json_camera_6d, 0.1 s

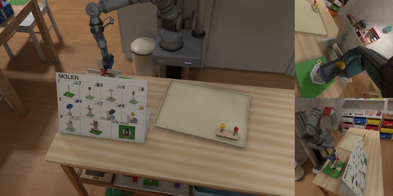R -207 -208 1290, 4 66 75, 22 73 -65, 30, tips 13 18 104, 20 61 105, 5 61 105. Base. Camera 1055, -5 -66 -75
{"arm": {"position": [-0.207, -0.208, 1.290], "rotation": [0.975, -0.189, 0.118, 0.220, 0.730, -0.647], "gripper": 0.030, "thumb": [0.013, 0.018, 0.104], "index": [0.020, 0.061, 0.105], "middle": [0.005, 0.061, 0.105]}, "base": [0.000, 0.000, 0.000]}

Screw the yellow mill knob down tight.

{"arm": {"position": [-0.207, -0.207, 1.292], "rotation": [0.795, -0.479, 0.371, 0.604, 0.580, -0.547], "gripper": 0.030, "thumb": [0.013, 0.018, 0.105], "index": [0.020, 0.061, 0.105], "middle": [0.005, 0.061, 0.106]}, "base": [0.000, 0.000, 0.000]}
